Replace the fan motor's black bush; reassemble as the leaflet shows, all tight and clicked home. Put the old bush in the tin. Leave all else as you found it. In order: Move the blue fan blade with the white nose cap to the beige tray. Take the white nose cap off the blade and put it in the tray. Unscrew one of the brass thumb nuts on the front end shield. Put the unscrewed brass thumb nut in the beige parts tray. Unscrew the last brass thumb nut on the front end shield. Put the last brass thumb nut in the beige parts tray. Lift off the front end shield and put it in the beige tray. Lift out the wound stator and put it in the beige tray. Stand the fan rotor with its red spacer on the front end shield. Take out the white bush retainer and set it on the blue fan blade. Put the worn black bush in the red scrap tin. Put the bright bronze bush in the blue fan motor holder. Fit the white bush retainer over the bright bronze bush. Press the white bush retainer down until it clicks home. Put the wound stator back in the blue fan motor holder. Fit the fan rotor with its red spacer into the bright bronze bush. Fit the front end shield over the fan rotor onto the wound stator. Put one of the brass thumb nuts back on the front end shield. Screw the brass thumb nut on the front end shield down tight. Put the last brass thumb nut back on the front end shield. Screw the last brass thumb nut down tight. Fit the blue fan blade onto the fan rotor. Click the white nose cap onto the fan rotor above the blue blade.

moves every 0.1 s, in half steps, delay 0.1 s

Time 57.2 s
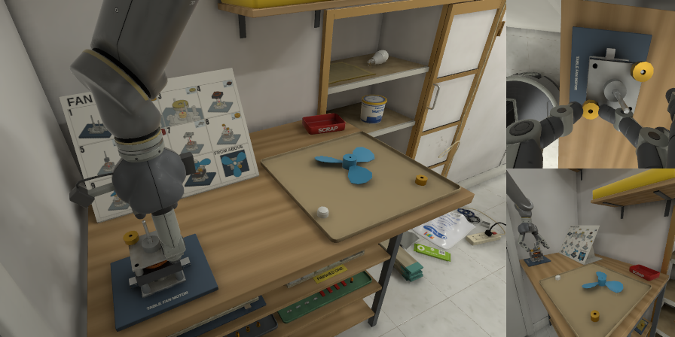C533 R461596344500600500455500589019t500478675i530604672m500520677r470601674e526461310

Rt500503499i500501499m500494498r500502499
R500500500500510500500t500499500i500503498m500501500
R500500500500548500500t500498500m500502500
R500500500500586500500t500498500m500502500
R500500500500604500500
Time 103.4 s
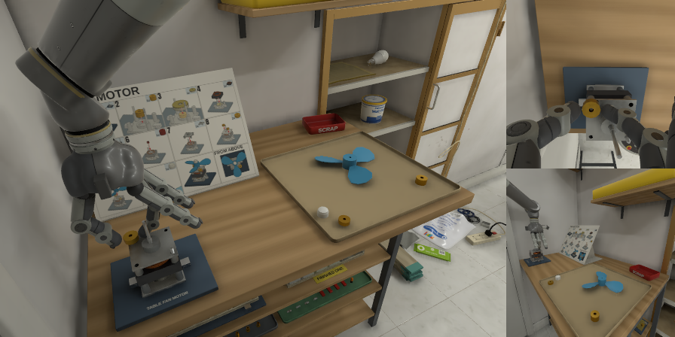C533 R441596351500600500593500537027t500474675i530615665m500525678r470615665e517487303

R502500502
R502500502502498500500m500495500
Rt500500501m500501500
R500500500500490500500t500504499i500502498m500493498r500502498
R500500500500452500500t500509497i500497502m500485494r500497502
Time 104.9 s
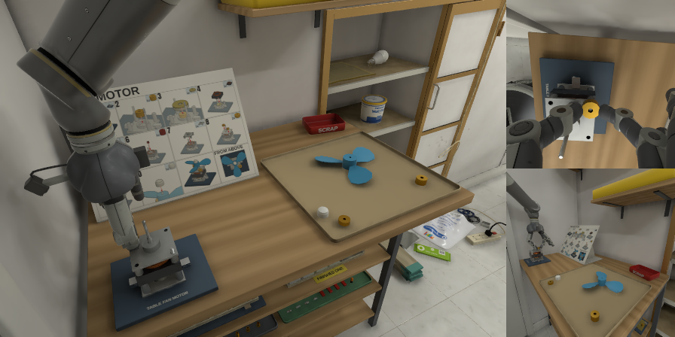C533 R441596351500600500455500589020t500477675i530604672m500520677r470604672e520482312

Ri500496502
Rt500510497i500497502m500484495r500499500
Rt500503499i500499500m500494498r500501499
R500498500500510500500t500499500i500502499m500501500r500502499
R500500500500548500500t500498500m500502500
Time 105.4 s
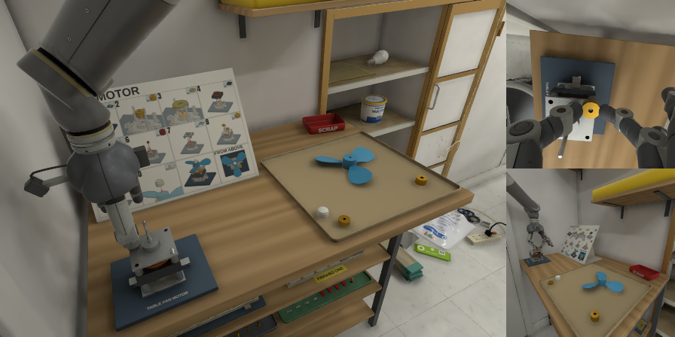C533 R441596351500600500456500590021t500477675i530601674m500521678r470600674e520482312

R500500500500588500500t500498500
R500500500500604500500
R500500500500606502500
R502500500500606502500
R502500500500606500500i500503498m500500499r500503498
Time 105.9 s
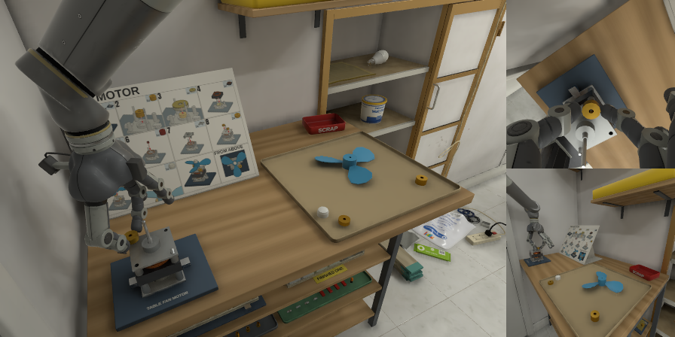C533 R441596351500600500539500592025t500475675i530604673m500523678r470602673e518484307

R500500500500606500500t500499500i500509494m500501500r500510494
R500500500500598500500i500509494e494514475
R500498502500560500500i500509494r500510493
R500498500500520500500i500508494r500507494
Ri500508494r500508494
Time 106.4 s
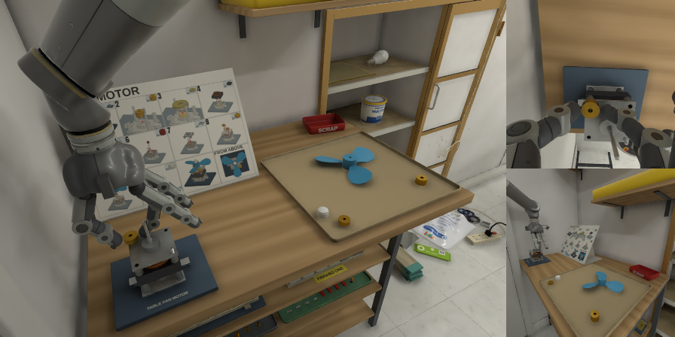C533 R441596351500600500593500537027t500474675i530613666m500524678r470612667e517487302

Rt500499500i500508494r500508493
Rt500503500i500508493m500496500r500509493
Rt500504500
R502500500500498500500i500502498m500495500
Rt500499500m500499500
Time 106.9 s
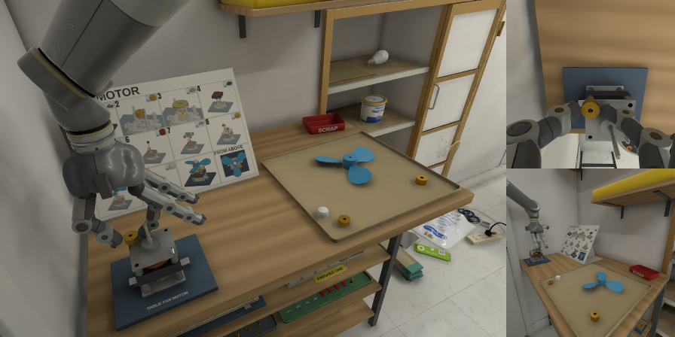C533 R441596351500600500593500537023t500475676i530621660m500522678r470622659e517487302

R502500500500490500500t500505498i500502498m500491497r500500499
R502502500500452500500t500510496i500498501m500484493r500496503
R502500500500414500500t500514495i500494505m500479491r500492507
R502500500500398500500i500493505m500481492r500492506
R500500500500394500500t500514496i500495504m500481493r500494504
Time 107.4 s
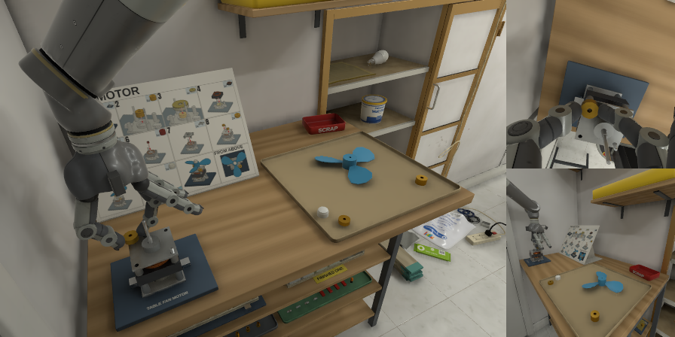C533 R441596351500600500567500574020t500476675i530615665m500519677r470615665e518485305

R500498500500394500500i500495503r500495504
R502498500500394500500r500493505
R502500500500394500500i500499500m500480492r500492505
R502500500500402500500r500496502
R502500500500440500500r500500499
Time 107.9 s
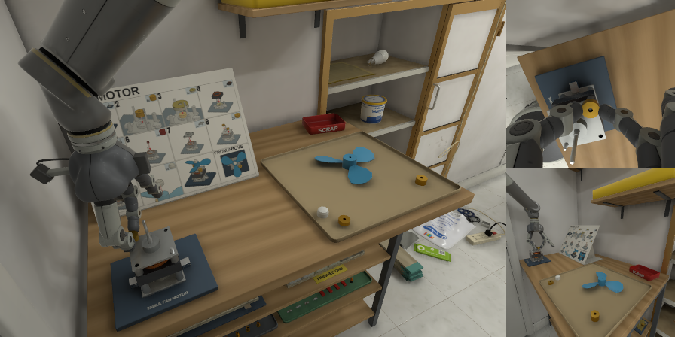C533 R441596351500600500481500598020t500477675i530604673m500520677r470607671e520482310

Rr500499501
Rr500495503
hold
Rt500509496i500505497m500484494r500499500
Rt500503499i500502499m500494498r500504498
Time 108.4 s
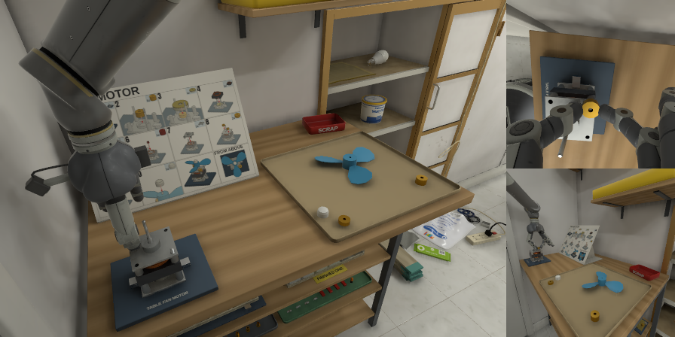C533 R441596351500600500455500590019t500477675i530602674m500520677r470600675e520482312

R502500498500510500500t500499500i500501500m500501500r500505497
R502500498500548500500t500498500m500502500
R500500500500586500500t500497500m500502500
R500500500500604500500i500499501
R500500500500606500500i500503498m500501500r500504497
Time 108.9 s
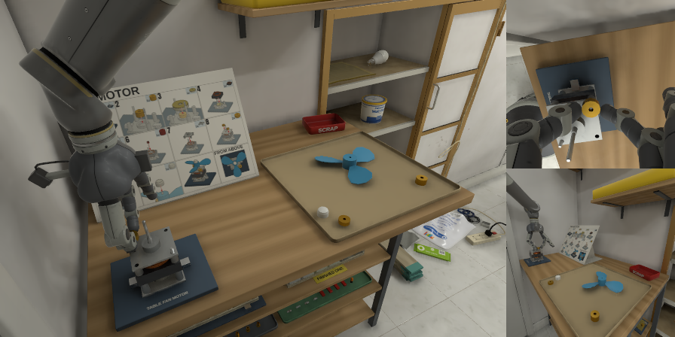C533 R441596351500600500489500599024t500475675i530603674m500523678r470605672e519482310

R500500500500606500500i500508495m500501500r500508495
R498498500500606500500i500512492r500511493
R500498500500606500500m500501500r500509493e493516470
R500500500500598500500r500506495
R500500500502560500500i500506496
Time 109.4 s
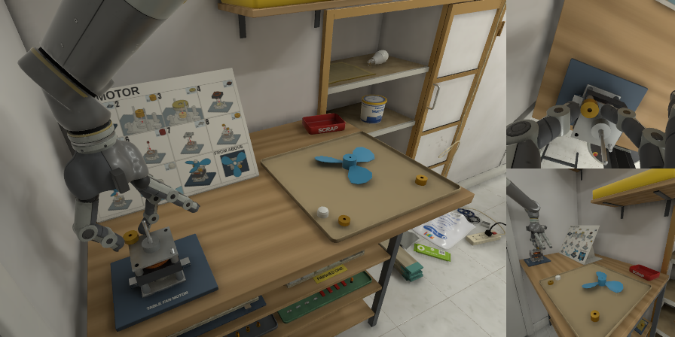C533 R441596351500600500585500552027t500474675i530613667m500524678r470615665e517487302

R500500502502520500500i500505496r500503498
Ri500505496r500503498
hold
Rt500503500i500507494m500496500r500505495
Rt500504500
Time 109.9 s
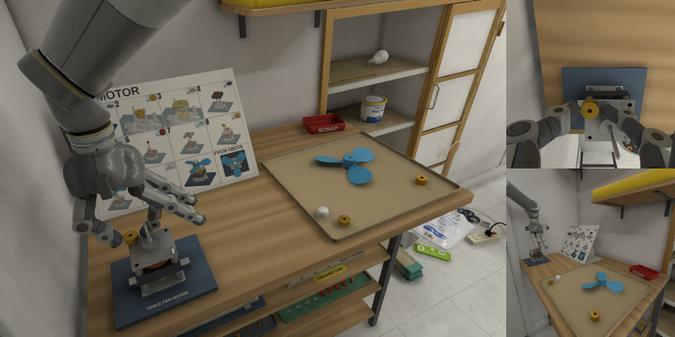C533 R441596351500600500593500536028t500474675i530619662m500525678r470620661e517487302

R500498500500498500500t500501500m500495500
R500500500500496500500m500499500r500502498
R500500500500490500500t500505498i500499501m500491497r500498502
R500500500500454500500t500511496i500495504m500484493r500495504
R500500500500414500500t500514495i500491508m500479491r500492506
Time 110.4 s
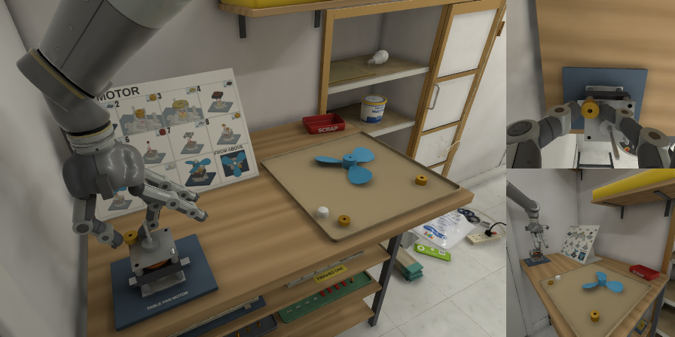C533 R441596351500600500589499545022t500475675i530624658m500521678r470623658e517487303

R500498500498396500500m500481492r500492506
R500498500498394500500t500513496i500492506m500480493r500492506
R500498500500394502500i500492506r500492505
R500498500500394502500i500492505r500492505
R500498500500396500500i500493505m500480492r500492505
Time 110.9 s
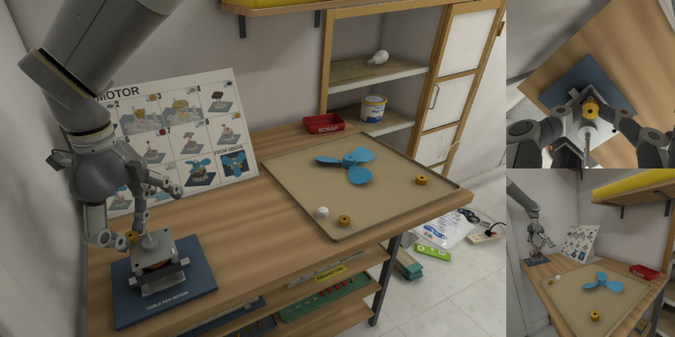C533 R441596351500600500511500599019t500477675i530612668m500520677r470611666e519483309

R500498500500404498500
R500498498500440500500i500495503r500494504
R500500498500480500500i500500499r500494504
Ri500502499r500494504
Ri500499500r500493504
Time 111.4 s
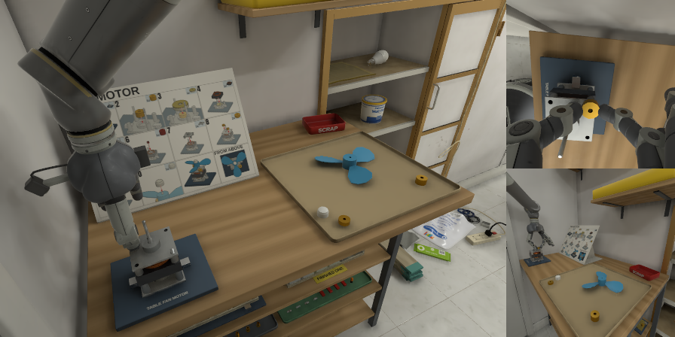C533 R441596351500600501455500589019t500477675i530604672m500520678r470602672e520483312

Rt500509497i500496502m500484494r500495502
Rt500503499i500497502m500495498r500501499
R500498500500510500500t500499500i500501500m500501500r500505498
R502500500500548500500t500498500i500502499m500502500
R502500500500586500500t500497500m500502500
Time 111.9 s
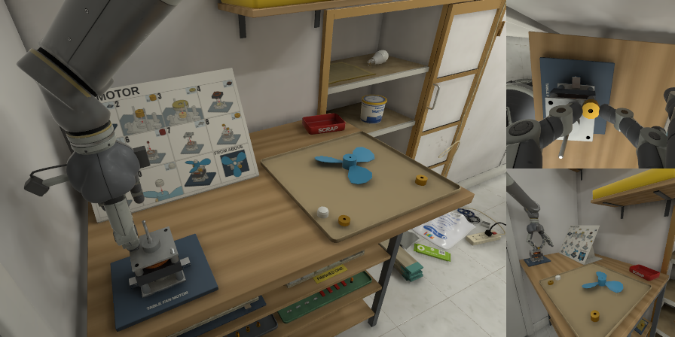C533 R441596351500600500463500593022t500476675i530605672m500522678r470601673e520483311

R500500500500604500500t500498500
R500500500500606502500
R500500500500606502500t500501500r500499500
R500498500500606500500t500501500
R500498500500606500500t500499500i500510493m500501500r500511493
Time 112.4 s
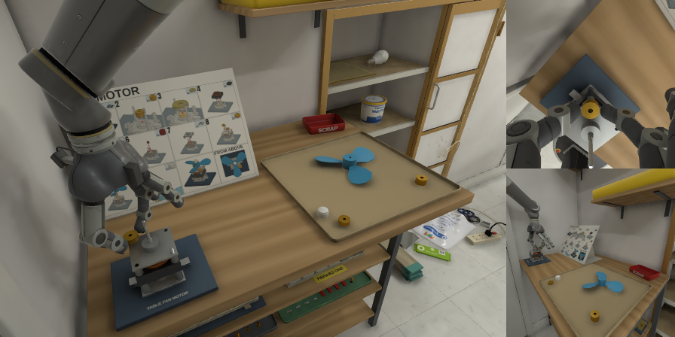C533 R441596351500600500558500582026t500474675i530605672m500523678r470602673e518485305

R500500500500598500500i500513491r500516490
R502500502500560500500i500513491r500515490
R500500500500520500500i500510492m500501500r500511492
Ri500507494r500508494
Ri500505496r500506495
